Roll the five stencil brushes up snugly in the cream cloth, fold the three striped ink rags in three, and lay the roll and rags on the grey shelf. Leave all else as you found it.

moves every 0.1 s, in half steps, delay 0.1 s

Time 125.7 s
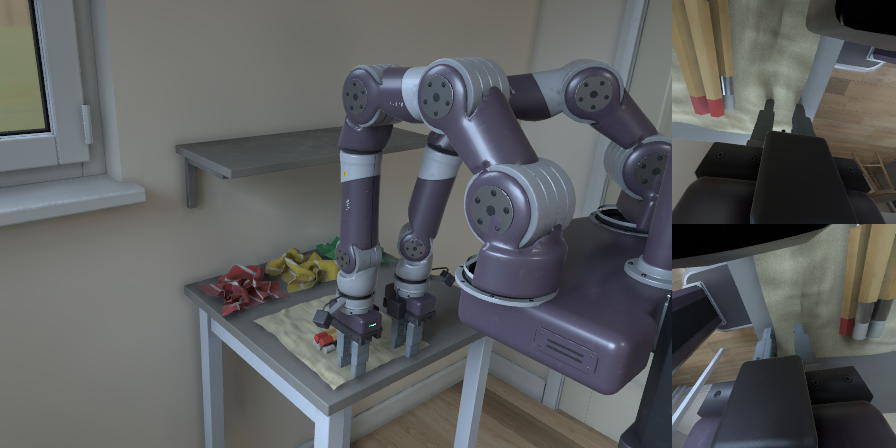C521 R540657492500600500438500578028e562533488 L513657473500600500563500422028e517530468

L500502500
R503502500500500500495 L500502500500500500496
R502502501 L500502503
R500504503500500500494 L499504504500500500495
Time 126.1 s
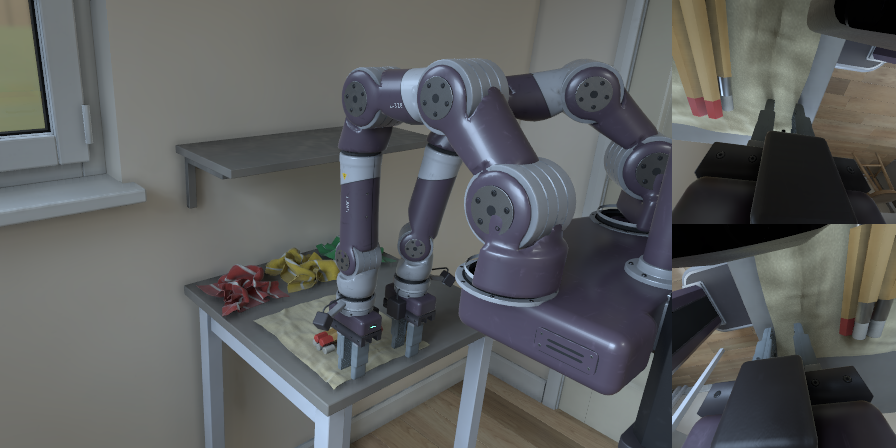C521 R540657492500600500438500578024e562534488 L513657473500600500563500422024e516530468

R499502504 L499502504
R499502504500500500496 L497502503500500500496
R499504504 L497502503
R499502504500500500496 L499502504500500500495
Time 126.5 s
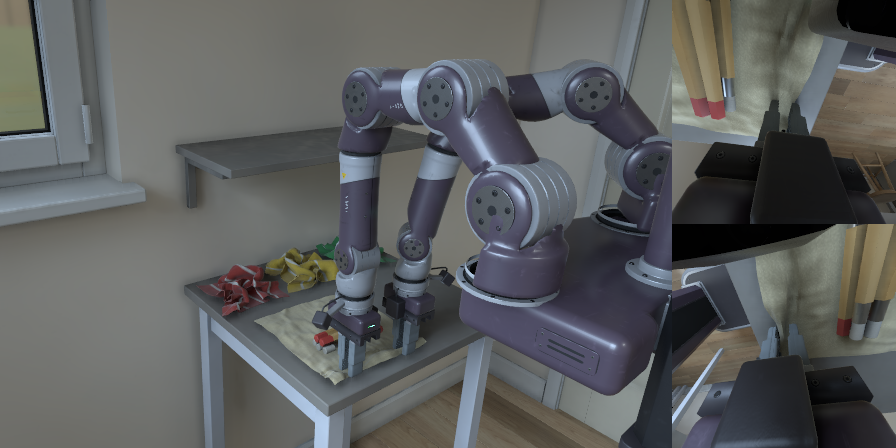C521 R539657493500600500438500578016e562534489 L512657474500600500562500422016e516530468

R497502503 L499502504
R497502503500500500497 L499502504500500500497
R499502504 L497502503
R499502504500500500497 L497502503502500501497
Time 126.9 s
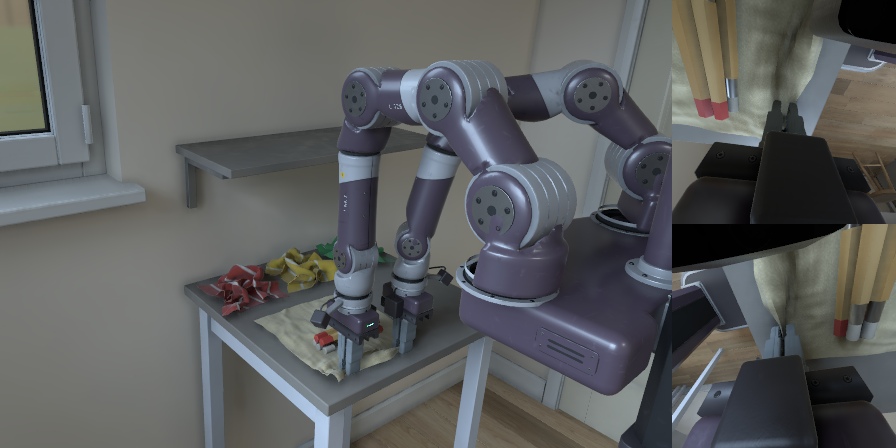C521 R539657493500600500438500578008e562534489 L512657474500600500563500422010e516530469

R499502504 L497502503
R499502504 L499502504500500500497
L499502504
R500502503
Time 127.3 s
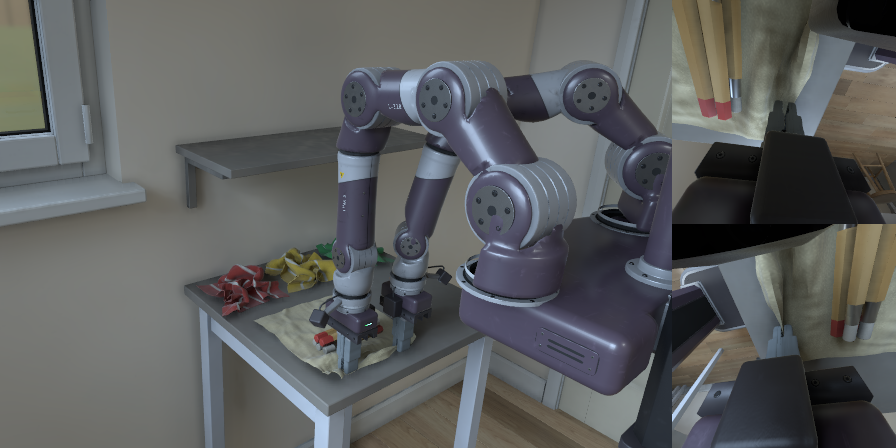C521 R538657494500600500438500578002e562534490 L511657475500600500563500422007e516530469

hold
L500502500502500501497
hold
hold
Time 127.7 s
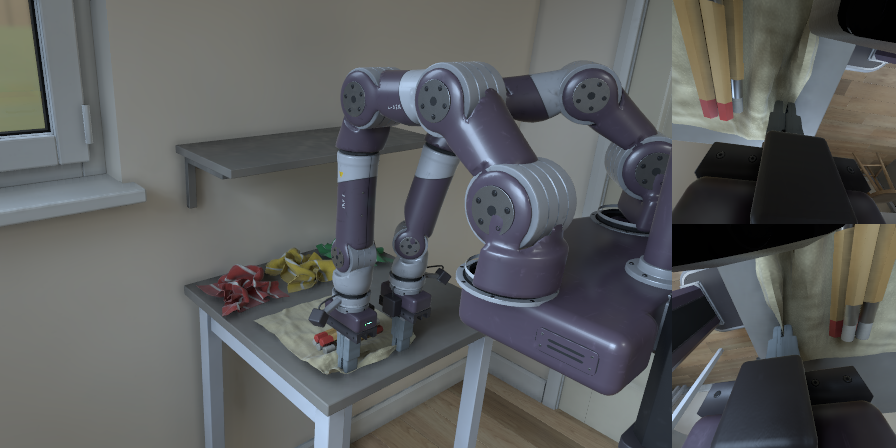C521 R538657494500600500438500578002e562534490 L511657475500600500563500422005e516530469

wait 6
R503504500
hold
R503502500
hold
hold
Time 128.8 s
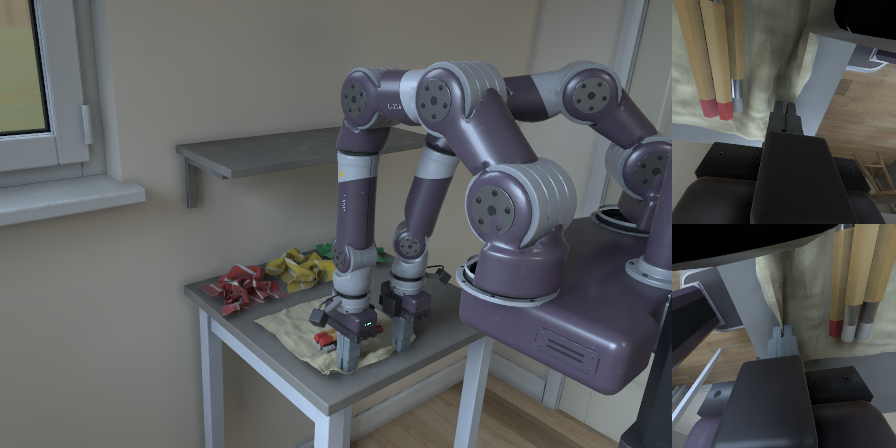C521 R538657494500600500438500578002e562534490 L511657475500600500563500422005e516530469

hold
hold
hold
hold
hold
R503504500
hold
R503502500
hold
hold
hold
hold
hold
hold
hold
R503504500
hold
R503502500
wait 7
R503504500
hold
R503502500
hold
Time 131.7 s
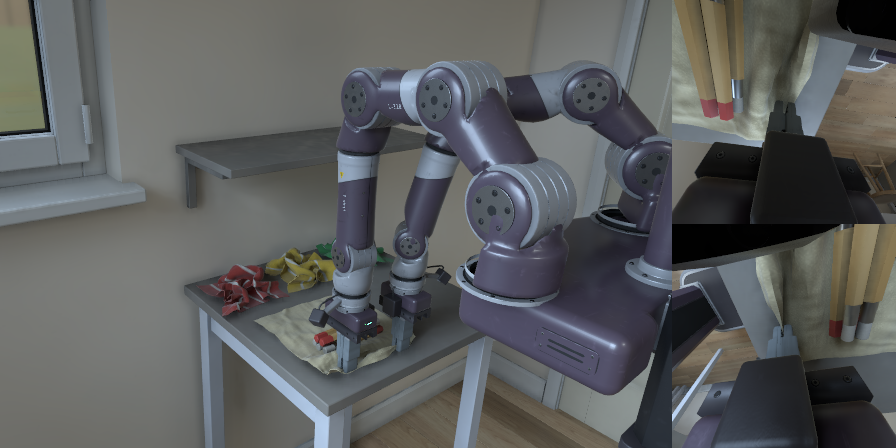C521 R538657494500600500438500578002e562534490 L511657475500600501563501422005e516530469

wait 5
R503504500
hold
R503502500
hold
hold
hold
hold
R502502501
R502498501 L500498500
R500492503 L497492503
R498482506 L496482505498500499500e507484492
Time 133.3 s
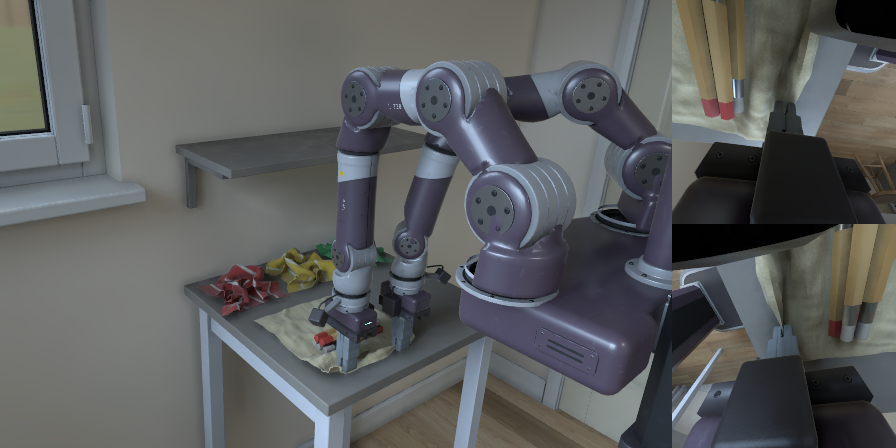C521 R538656495500600500438500578002e562534490 L511657476500600501563501422005e516530469

R495474509 L495474506
R494470510 L495470509499500502497
R492466512 L494468510
R491468513 L492472512
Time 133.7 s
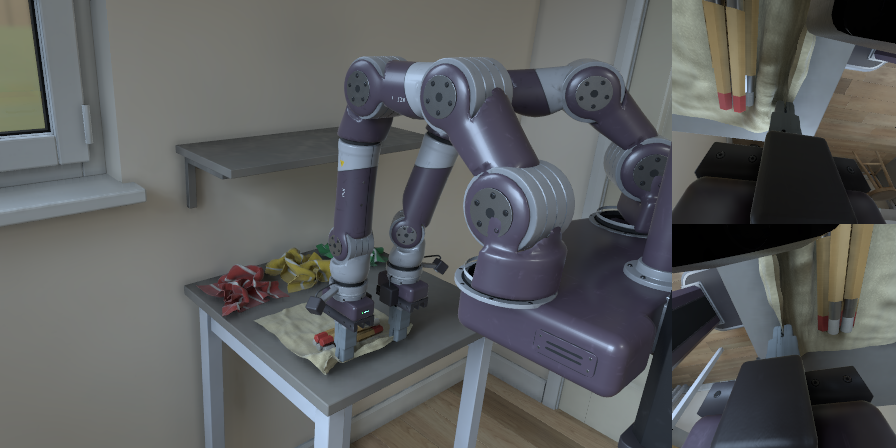C521 R536651496500600500438500578002e563530491 L509652477500600500563500422001e517526467

R488468516 L490472515
R486472519 L488476516
R483476522 L484480518
R481482525 L482484521
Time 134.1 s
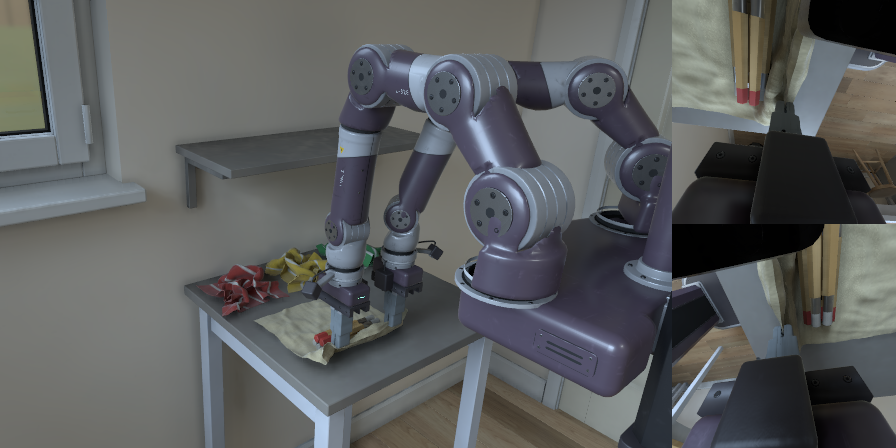C521 R533645501500600500438500578002e564526493 L506646481500600500562500422001e518521466

R481486528 L483488522
R481492528 L482492524
R481498528 L483498522
R479504527 L483502522
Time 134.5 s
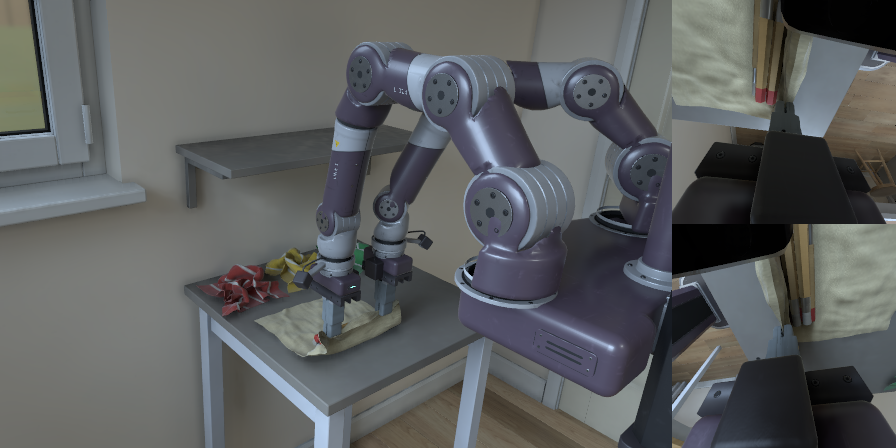C521 R529643506500600500438500578002e564526495 L503645485500600500563500422001e518521467

R479508527 L483506522
R483512522500498500500 L486508519500500500500
R489516519 L488508514
R494516513 L495508506
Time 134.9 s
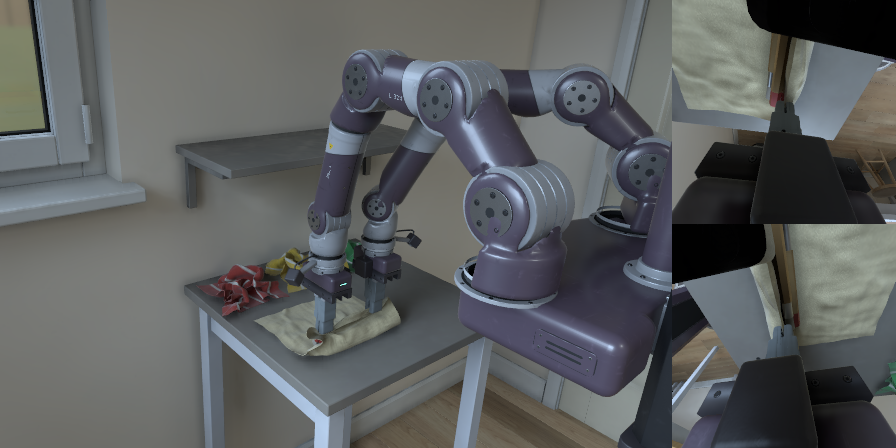C521 R524646512500600500437501578002e562531499 L499647490500600500563500422001e516524469

R496512507 L499504504
R499506502
L501500498
hold
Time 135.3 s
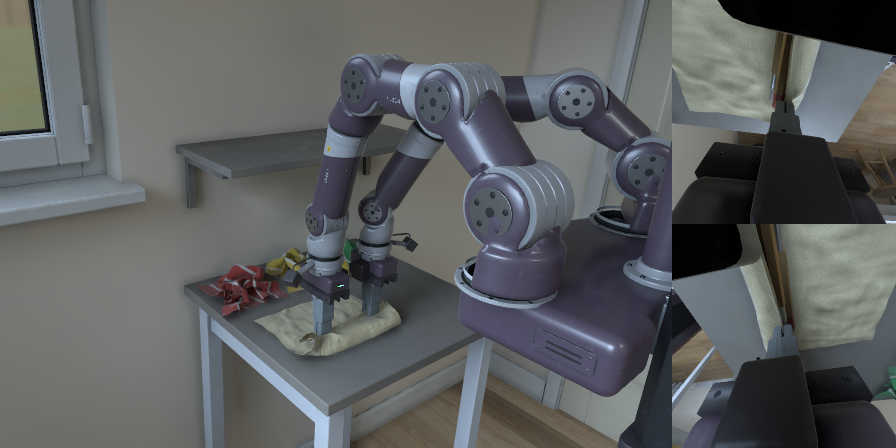C521 R523648513500600500437500578002e562534500 L499648491500600500563500422001e516525469

hold
R503498500
hold
R502498501 L499496502
R499498504 L497496503
R498498506500502500500 L495498509
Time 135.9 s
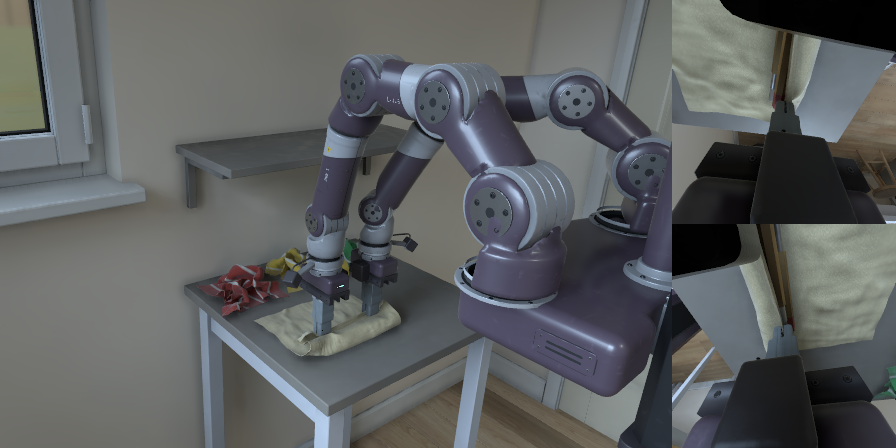C521 R523648513500600500437500578002e562534500 L498647491500600500563500422001e516525469

R498498509 L494498510
R498498509 L492496509
R499498504502500501500 L496496505
R502498501 L499498502
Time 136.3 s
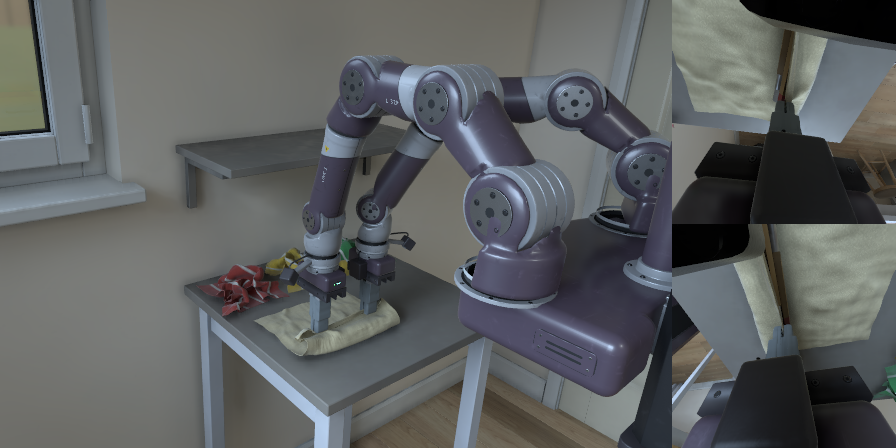C521 R522647514500600500438500578002e561534501 L497647493500600500563500422001e515526470

hold
hold
hold
hold
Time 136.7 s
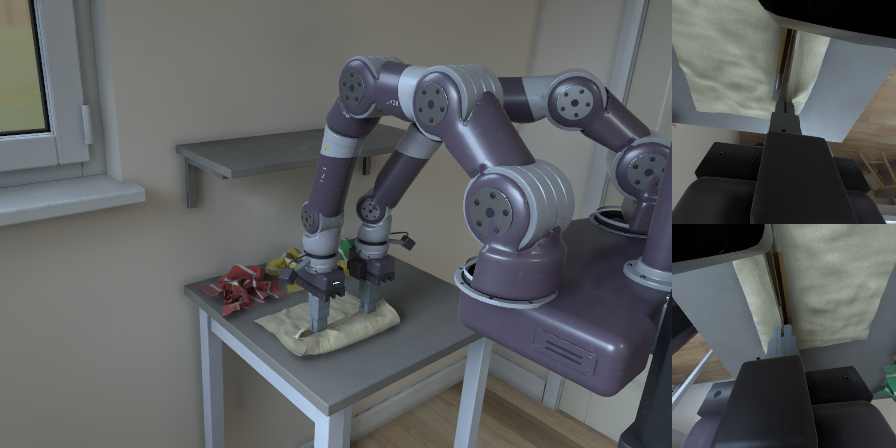C521 R522647514500600500438500578002e561534501 L497647493500600500563500422001e515526470

hold
hold
R503498500500500500512 L501496498500500500513
R503498500500500500528 L501496498500500500529
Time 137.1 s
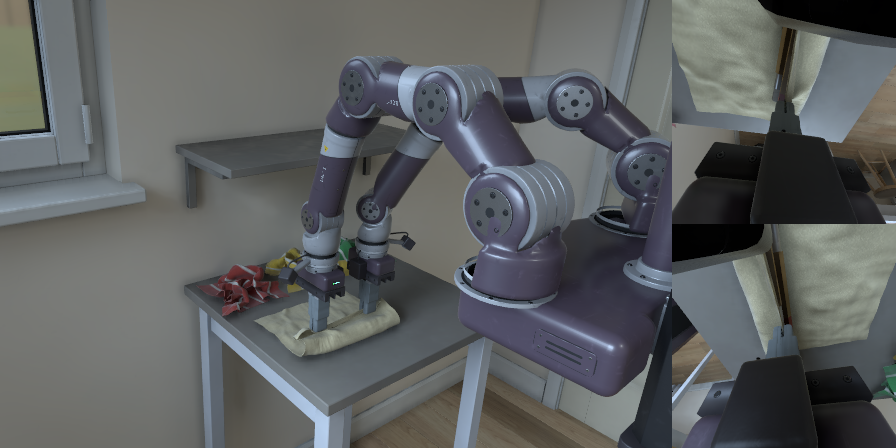C521 R522647514500600500438500578004e561534501 L497647493500600500563500422001e515526470

R502496501 L503496500
R500496500500500500510 L503496500500500500509
R501496498
hold
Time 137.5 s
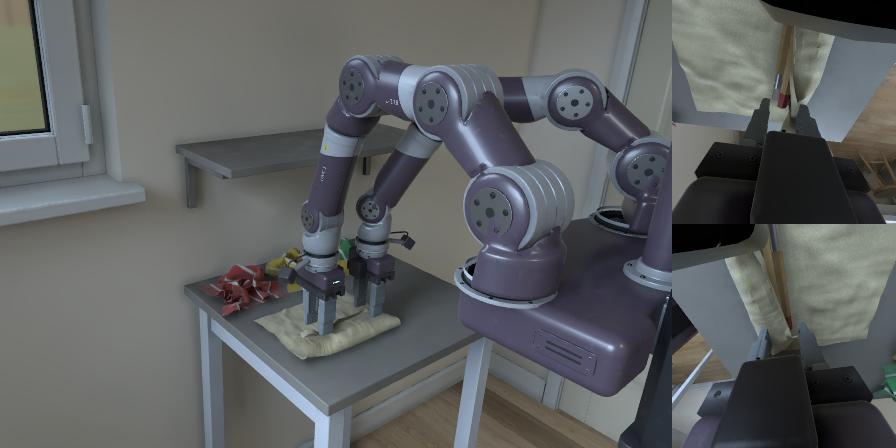C521 R522647515500600500438500578040e561534501 L497647493500600500563500422040e515526469

R503498500
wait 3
R499500502 L499500502
R495500503 L495502503
R492502506 L489502504
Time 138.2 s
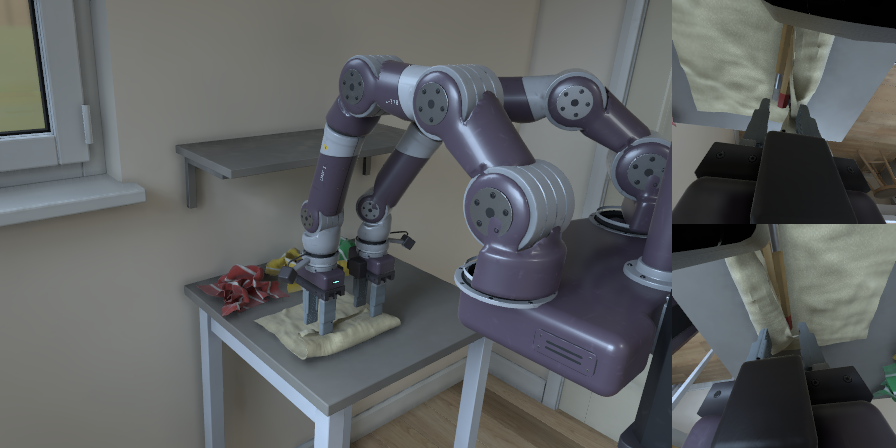C521 R522647515500600500438500578040e561535501 L496647493500600500563500422040e515526470

R489502506 L483502504
R488500508 L479500506500500503500
R488498508 L478500504
R489500509 L478500504
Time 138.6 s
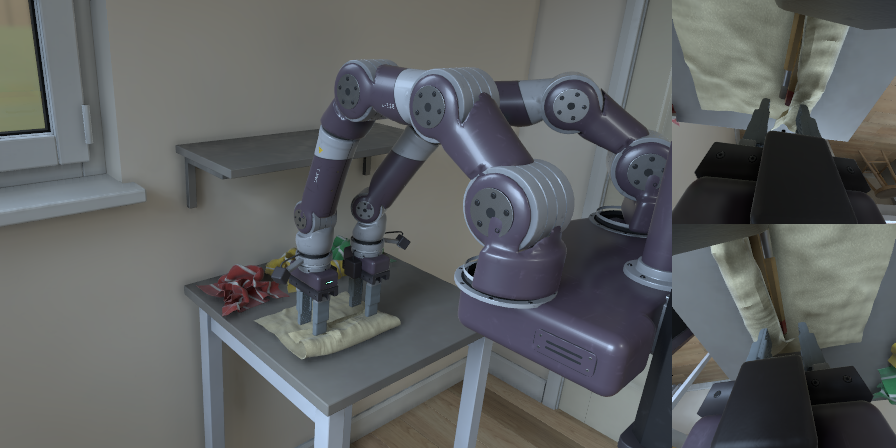C521 R519648516500600500438500578040e560537502 L492648495500600500562500422040e513528469

R490500512 L476500506
R491500513 L476502506
R491502513 L476504506
R491502513 L478504507
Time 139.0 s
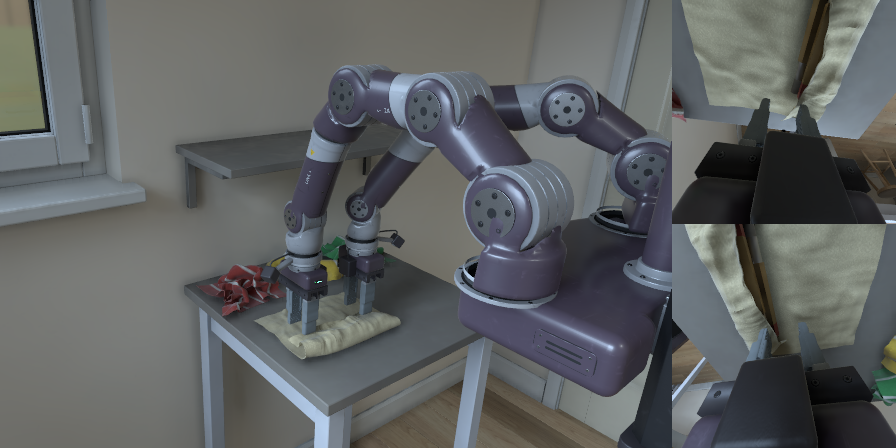C521 R516648519500600500438500578040e560539503 L487648496499600500562500422040e511531469

R490502515 L479506509
R490500515 L482504511
R493500515 L485502511
R494498513 L489500509
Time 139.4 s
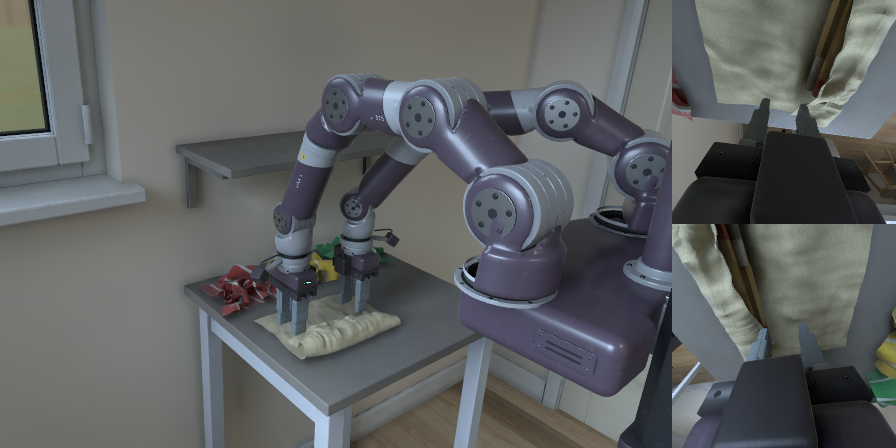C521 R514649522500600500438500578040e559542505 L482650498500600500562500422040e509534469

R496498510 L495500506
hold
R502498501 L502498501
hold
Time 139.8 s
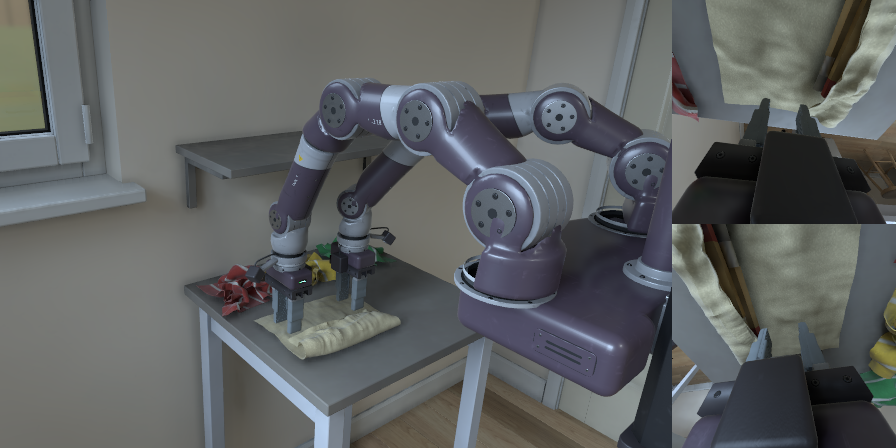C521 R513649524500600500438500578040e559543505 L481650499499600500562500422040e508535470

hold
B504500500
B514500500
B526500500
B532500500
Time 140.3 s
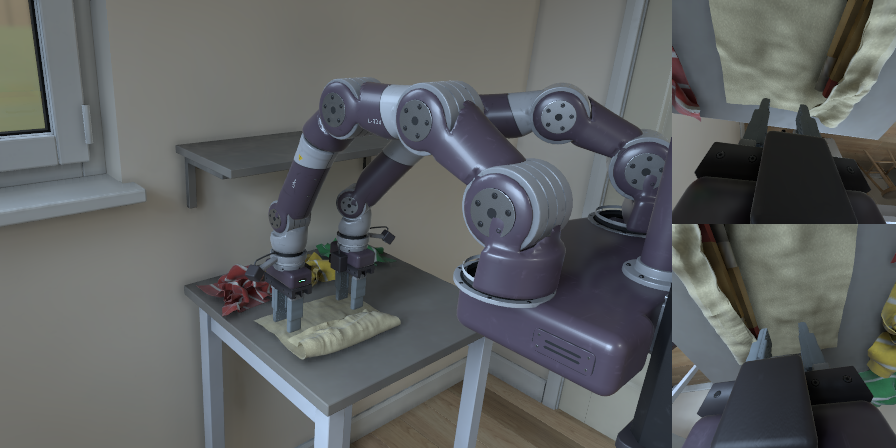C521 R511648526499600500438499578040e556543509 L479650501499600500562501422040e505535474

B527500500
hold
hold
hold
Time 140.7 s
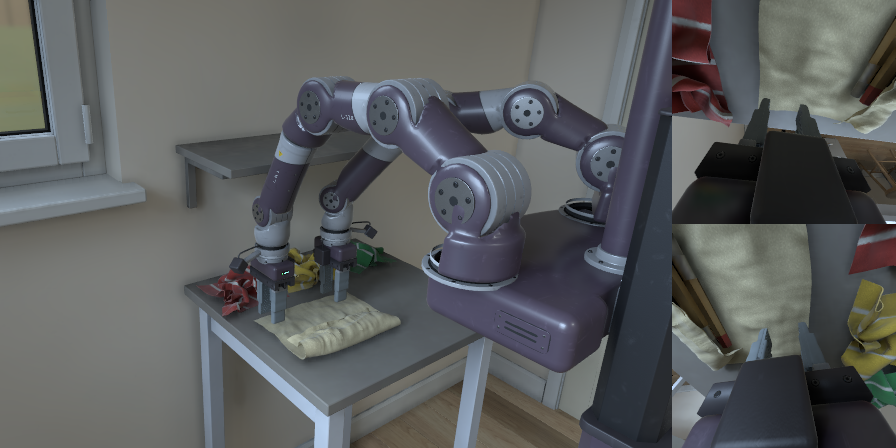C521 R504650535500600499438501578040e551542514 L472651510500600499562499422040e501534479

hold
hold
hold
hold
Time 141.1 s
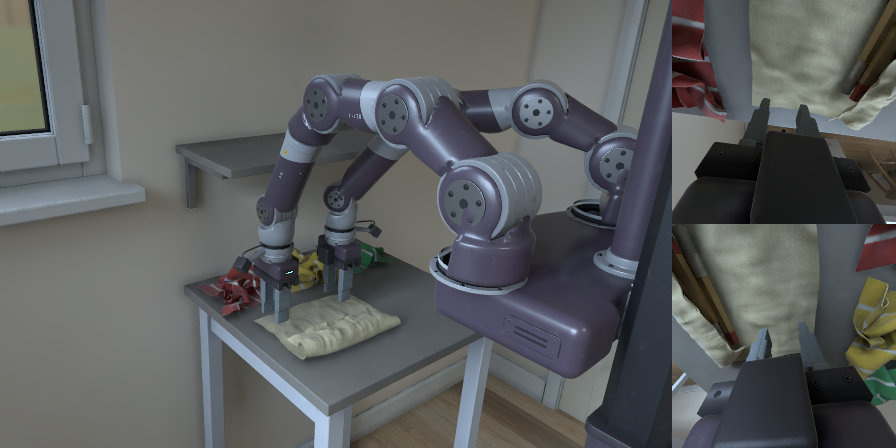C521 R505649533500600500438500578040e551543514 L473650508499600500562500422040e501535479

hold
hold
hold
R502500501500500500497
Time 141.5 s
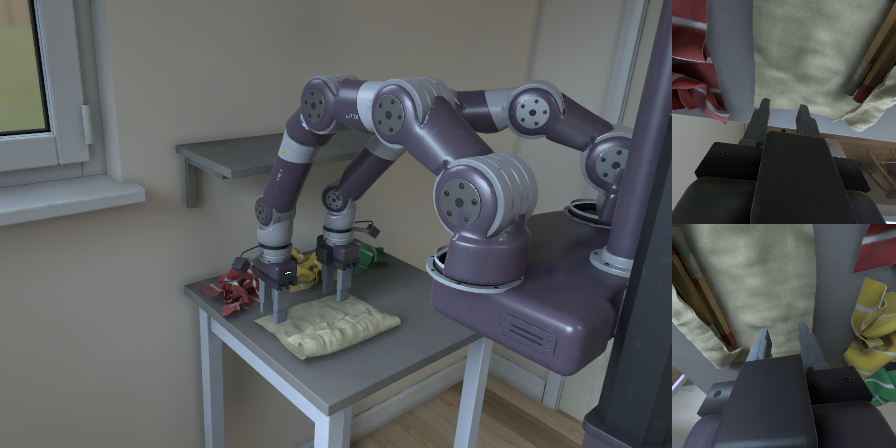C521 R505649533500600500438500578040e551543514 L473650508499600500562500422040e501535479

R500500503 L502500504
R499502507500500500497 L504500511500500500495
R499504513 L504500517
R498508517500500500497 L506502521500500500497
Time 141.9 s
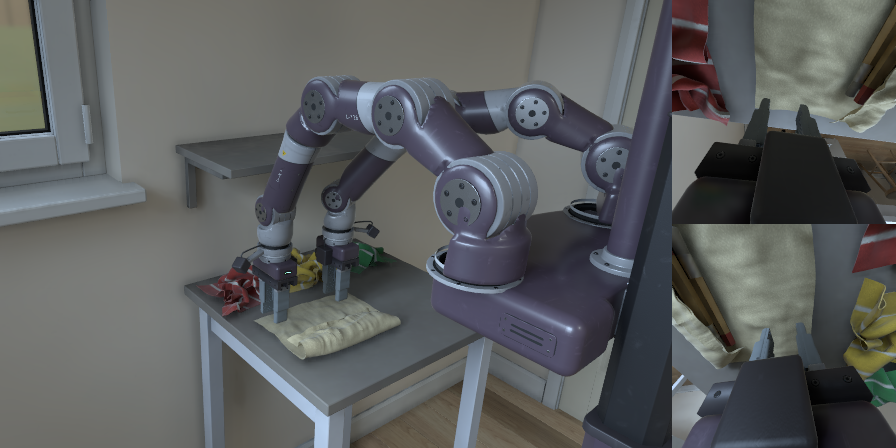C521 R505649534500600500438500578034e551544515 L473651509499600500562500422035e501536480

R497510516 L506506524
R497514516500500500497 L506510524500500500497
R498514517 L504510522
R498516514 L504512520
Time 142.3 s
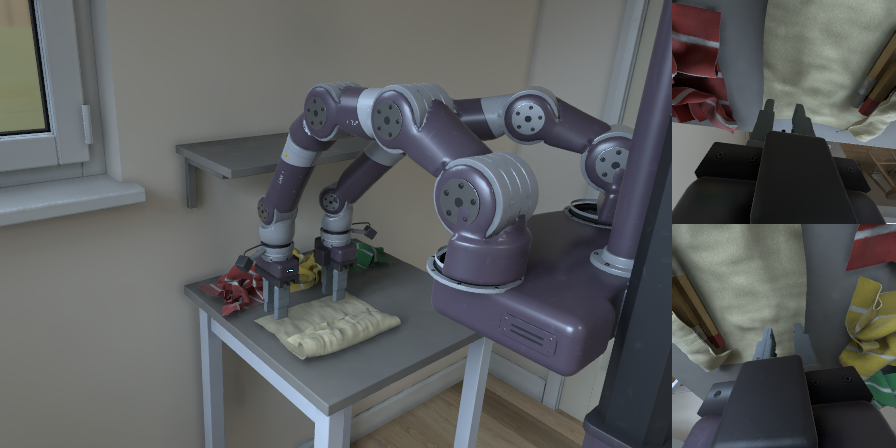C521 R504652537500600500438500578028e551548516 L474652514500600500562500422028e502538482

R499516510 L504514517
R499514510 L504514514
R499512507 L503512508
R503510503500500500497 L502508504500500500497
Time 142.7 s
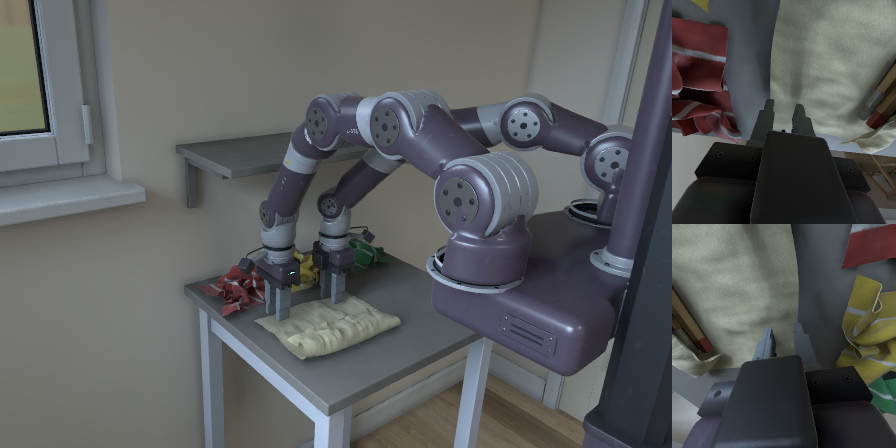C521 R503656540500600500438500578028e551554518 L475656518500600500562500422028e503544484

hold
R503500500
L502498501
hold
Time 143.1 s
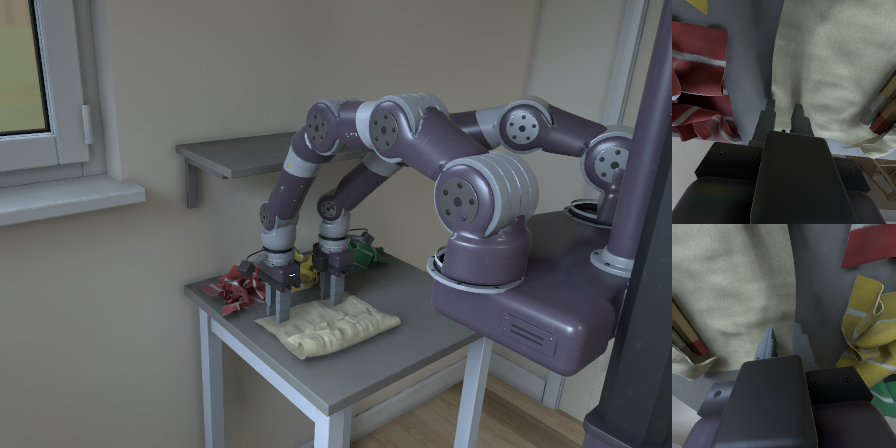C521 R503656540500600500438500578025e551554518 L475657518500600499562500422025e502545484

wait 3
R503502500 L501500498
L501502498
L503504500
L503504500
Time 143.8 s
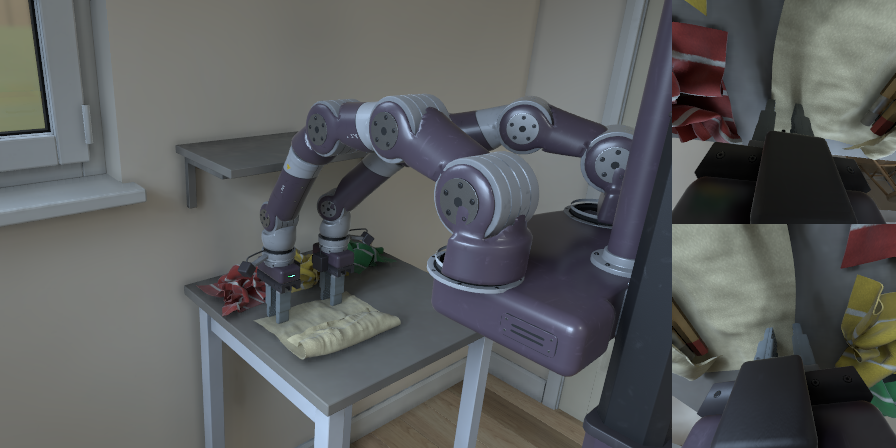C521 R503656541500600500438500578025e551554518 L475657518500600500562500422025e502545484

L503504500
R504504498500500500496 L503504497500500500496
R505502497
R507502495500500500492 L505504494500500500494
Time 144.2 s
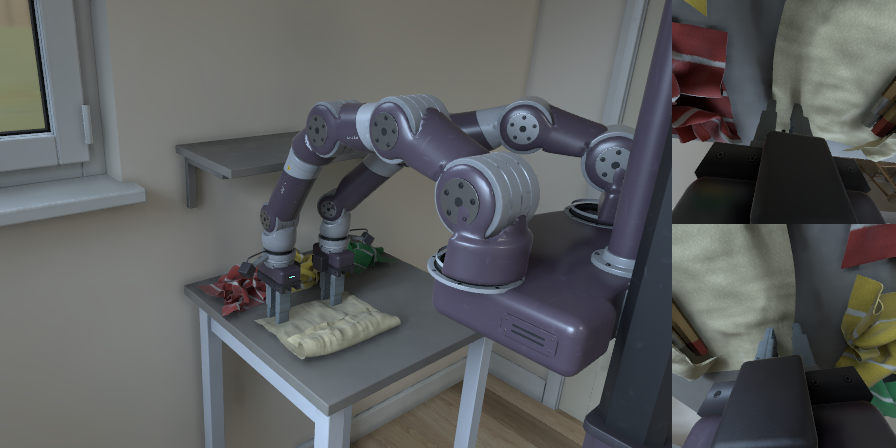C521 R503656540500600500438500578021e551554518 L475658518500600500562500422021e502545484

R507504492 L507504492
R507504492500500500496 L508502491498500499495
R508502494 L508504491
R508502494498500499495 L507504492500500500496
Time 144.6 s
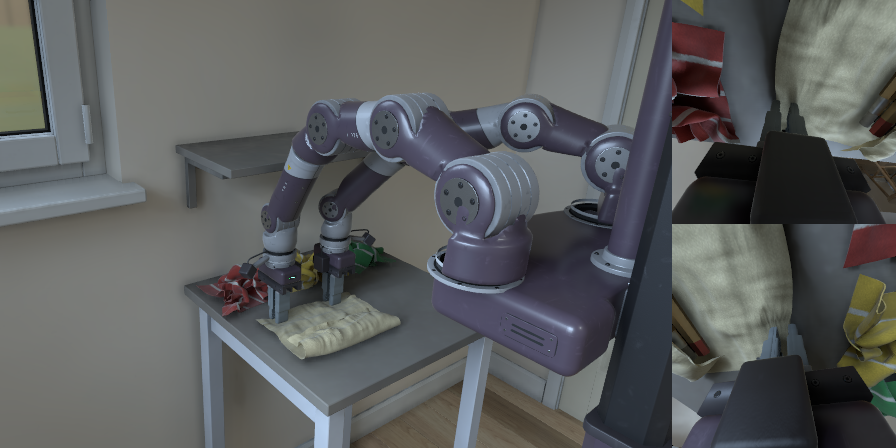C521 R504656540499600500438499578013e551553518 L475658518500600500562500422013e503545484

R508504494 L507502492
R507502492500500500497 L507502492498500499497
R508504491 L507504492
L507504492
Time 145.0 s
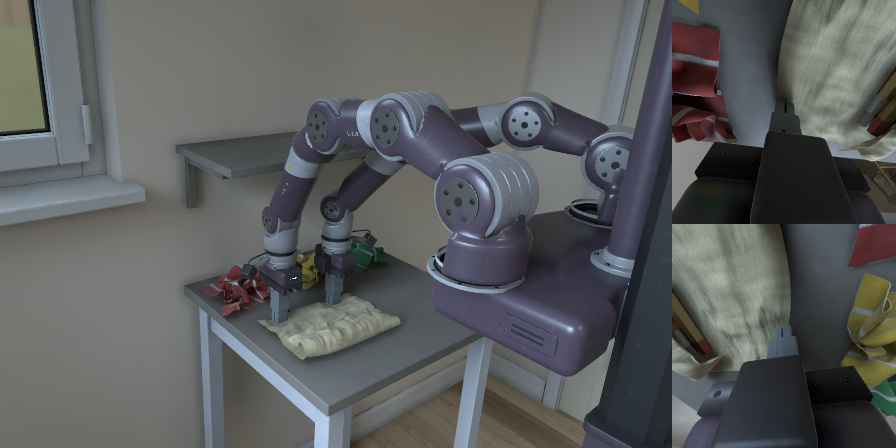C521 R504656539499600500438499578001e551552517 L476658517500600501562501422002e503544484

R507502495
hold
R505504497
L504502495
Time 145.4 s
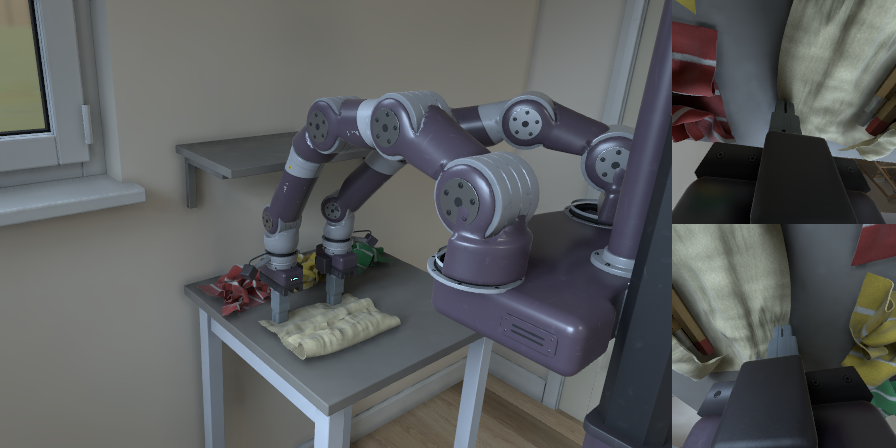C521 R504656539499600500438499578001e551552517 L476658516500600500562500422002e503544483

hold
hold
L504504498
R504502498
hold
hold
R503504497 L503502497
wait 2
R504502498 L503504497
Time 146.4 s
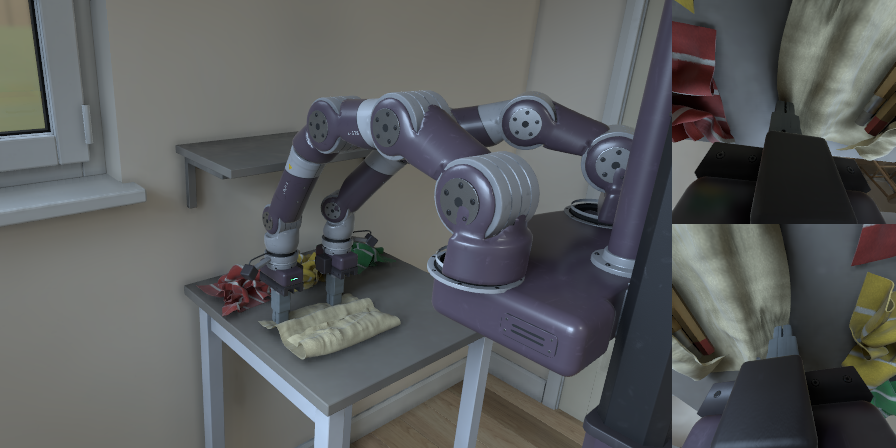C521 R505656538499600500438499578001e551552517 L476658516500600500562500422001e503544483

hold
hold
R503504497
L504502498
hold
R504502498 L503504497
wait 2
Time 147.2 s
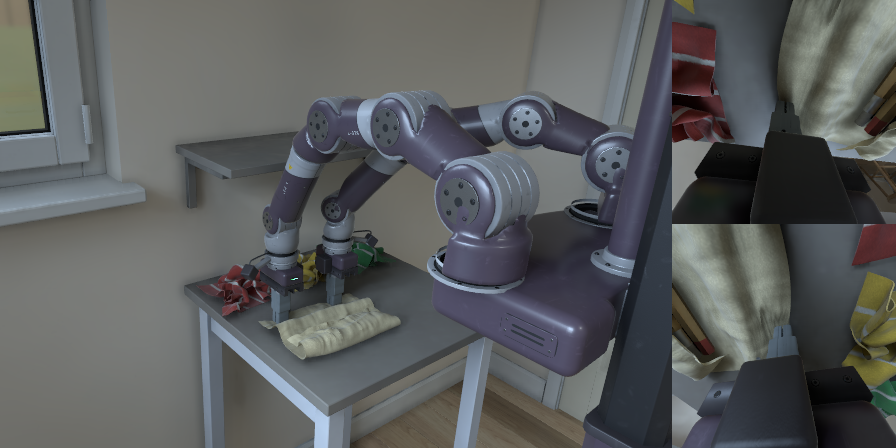C521 R505656538499600500438499578001e551552517 L476658516500600500562500422001e503544483

R503504497
L503502497
hold
hold
R504502498 L503504497
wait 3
R503504497 L503502497
hold
hold
L501504498
R503502497
hold
hold
R503504500
L503502497
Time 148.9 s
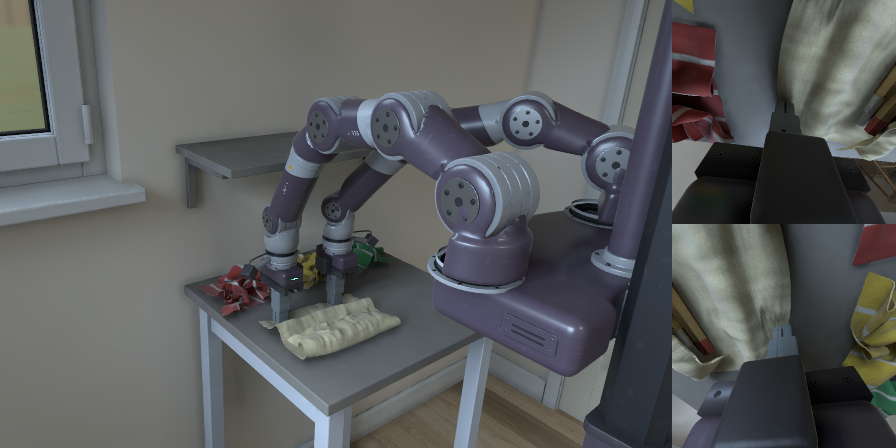C521 R505656538499600500438499578001e551552517 L476658516500600500562500422001e503544483

hold
hold
R503502497 L501504498
hold
hold
hold
R503504500 L501502498
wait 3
R501502498
L501504498
hold
hold
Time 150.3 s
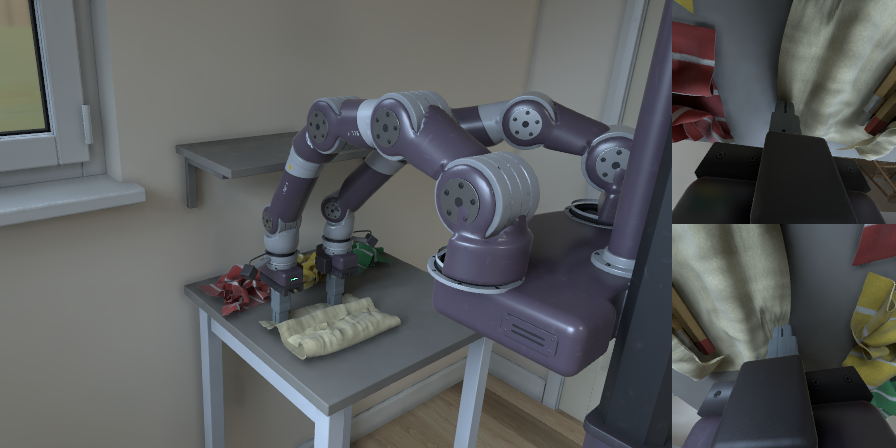C521 R505656538499600500438499578001e551552517 L476658516500600500562500422001e503544483

R503504500
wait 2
R503498497498500499505 L503496497
R504492495498498499511 L505488494499500502511
R505488494 L505486494
R507488492500500500519 L508488494500500500527
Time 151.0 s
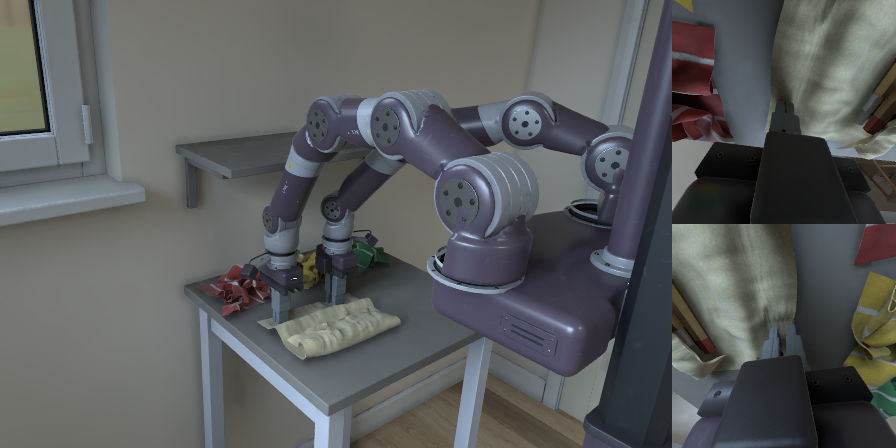C521 R505656538500600499437501578012e551551517 L476657516500600500562500422004e503543483

R508492494 L507490495
R505494497500500500511 L504494495500500500510
R504496498 L503498497
hold
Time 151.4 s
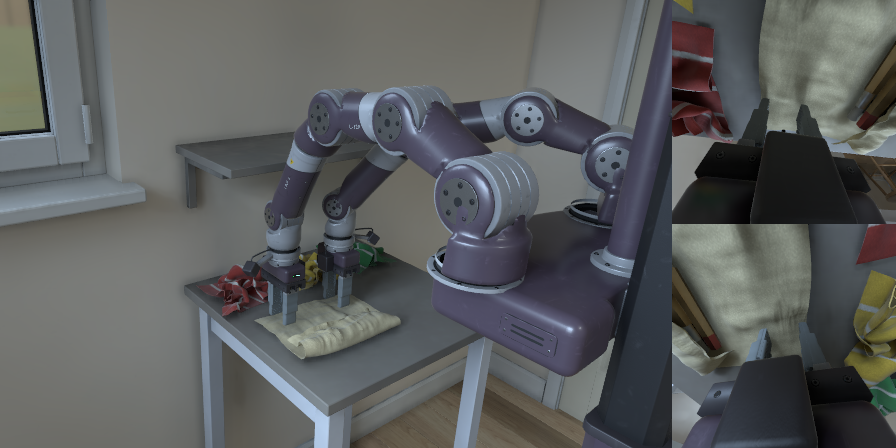C521 R506654537500600500437500578042e552549517 L477655515500600500562500422042e503540483

hold
hold
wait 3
R500502500 L500500500
R497506503502500501497 L497504503
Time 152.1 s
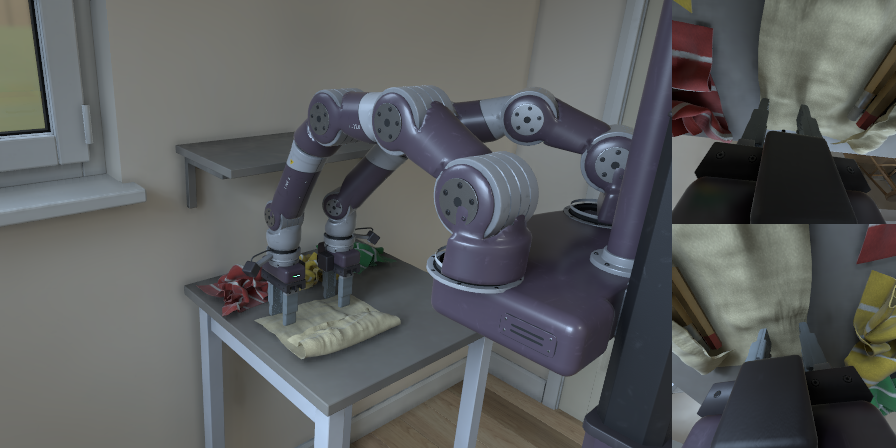C521 R506655537500600499437501578042e552549517 L477655515500600500562500422042e503541483

R496506505 L498506506
R498506506 L498506506
L499502504
R502500501
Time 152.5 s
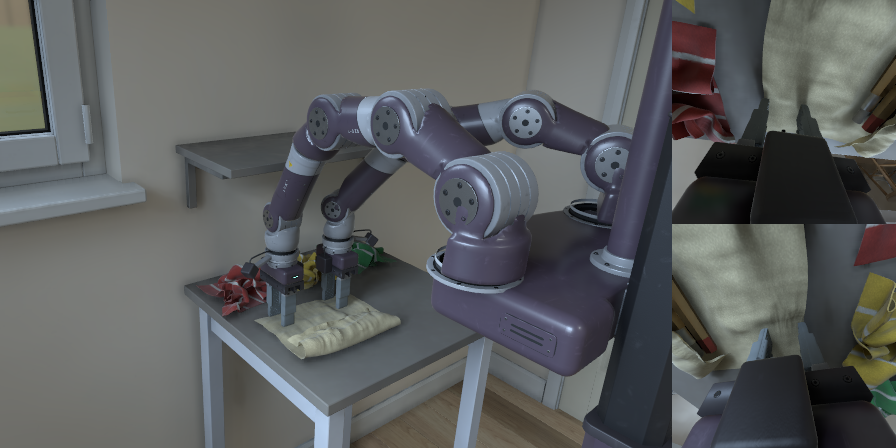C521 R505656538500600500437500578039e551551517 L476657516500600500562500422042e503543483

hold
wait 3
R501500498 L501500498
R501502498 L501502498
R501504498 L501504498
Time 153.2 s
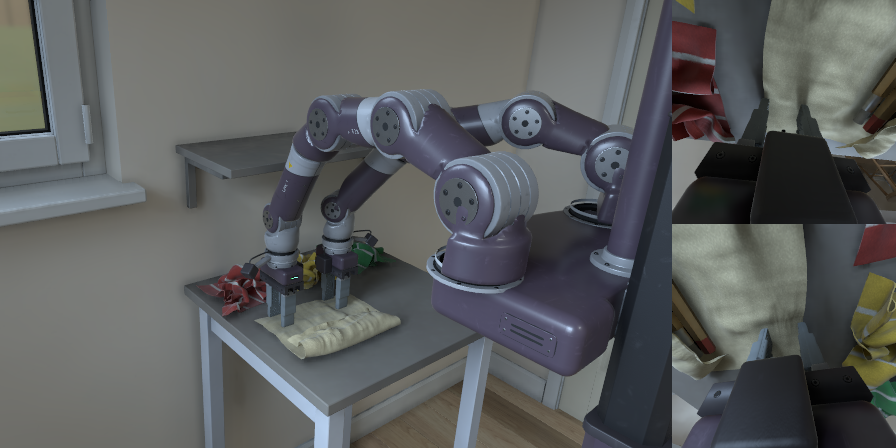C521 R505656538500600500437500578039e551551517 L476657516500600500562500422042e503543483

R503506500 L503504500
L502504501500498500497
L500506500500498500508
L501506498500500500500
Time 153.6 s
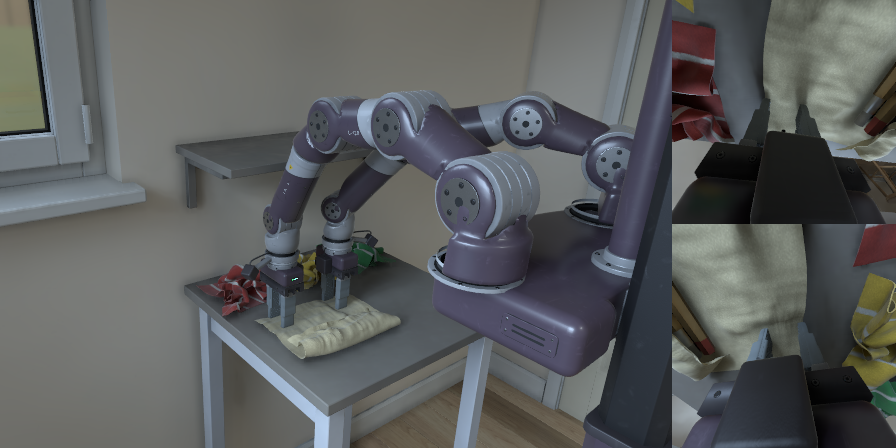C521 R505656538499600500437499578039e551552517 L476658516500600500563500422039e503544483

hold
L501504498
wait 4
R503504500503500500500 L501504498502500501500
R503504500503500500496 L501504498502500501496
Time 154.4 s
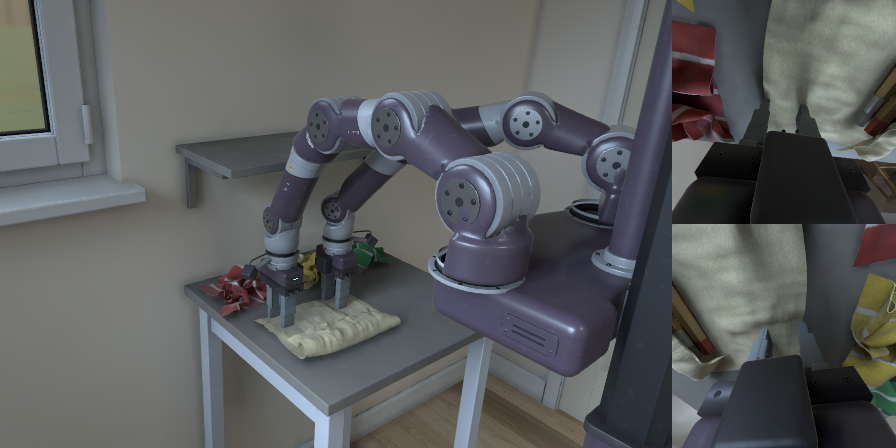C521 R505656538499600501437499578039e551552517 L476658516499600501563501422039e503544483

R504506498
hold
R504504498
R504504498500502500496 L501504498500500500495
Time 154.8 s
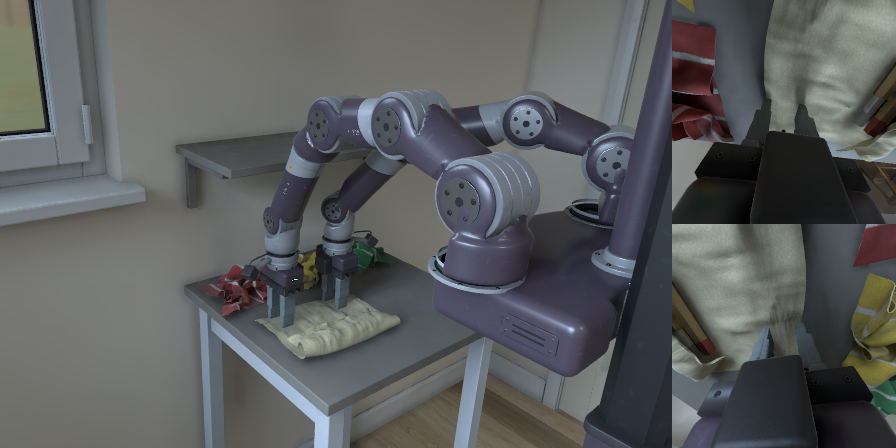C521 R505656538499600501437499578035e551551517 L476658516499600501563501422036e503544483

hold
L503504497
R503506500
R503506500500500500495 L503504497502500501495
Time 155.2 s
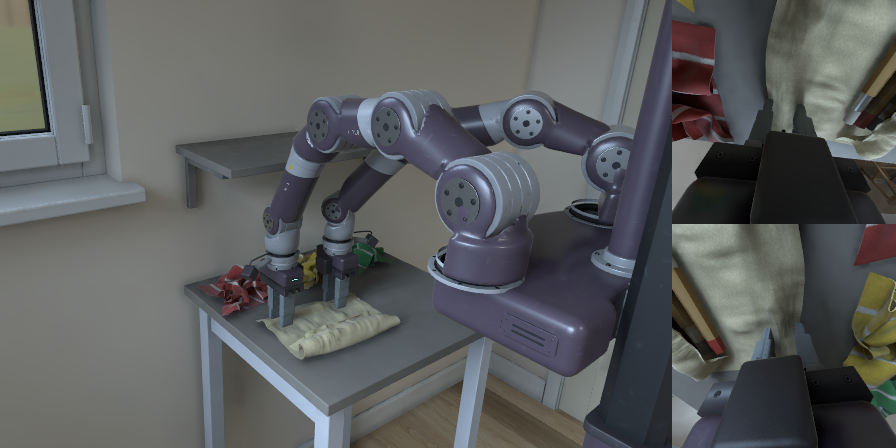C521 R505656538499600501438499578031e551551517 L476658516499600501563501422031e503543483

R504504498
hold
L501506498
R504506498500500500495 L503506497500500500496
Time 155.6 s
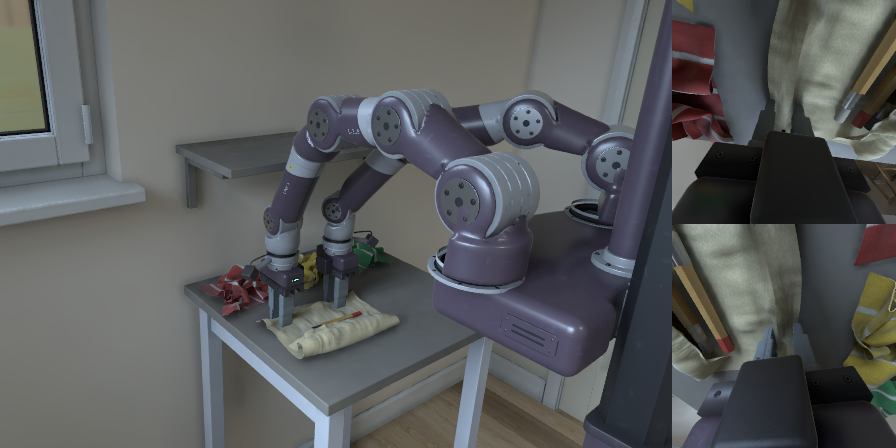C521 R505656538499600501438499578026e551551517 L476658516499600501563502422026e503543483

L503504497
hold
hold
R504506498501500498496 L503506497499500502495
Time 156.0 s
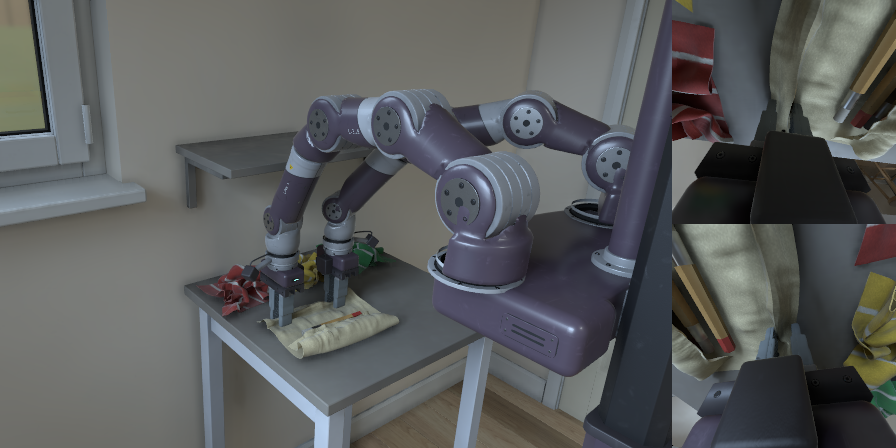C521 R505656538499600501438499578022e551551517 L477658516499600501563502422022e503543483

R504504498
L504504498500500500500
R504506498
R504506498500500500495 L503504497500500500495
